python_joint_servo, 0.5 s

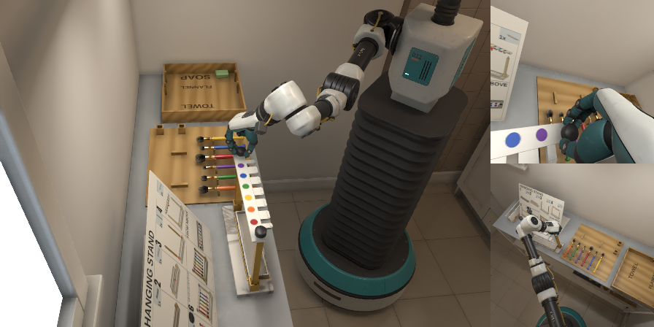R joints 75 -7 37 -41 -104 75, 665 -257 260, 0 0 -100, 17 -98 0, 20, tips 16 29 124, 25 62 126, 6 65 126, -10 40 59, -21 40 53. Torso joints 345. Base. Camera 1378 243 1016, -61 -41 -68, -60 80 6
arm.servo_j([1.306, -0.129, 0.651, -0.707, -1.807, 1.305])
arm.gripper.move(0.020)
arm.move_thumb(0.016, 0.029, 0.124)
arm.move_index(0.025, 0.062, 0.126)
arm.move_middle(0.006, 0.065, 0.126)
arm.move_ring(-0.010, 0.040, 0.059)
arm.move_little(-0.021, 0.040, 0.053)
torso.move(0.345)
base.move(0.000, 0.000, 0.000)

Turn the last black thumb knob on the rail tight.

arm.servo_j([1.313, -0.130, 0.635, -0.710, -1.809, 1.319])
arm.gripper.move(0.023)
arm.move_thumb(0.015, 0.027, 0.124)
arm.move_index(0.024, 0.065, 0.126)
arm.move_middle(0.006, 0.067, 0.126)
arm.move_little(-0.022, 0.039, 0.054)
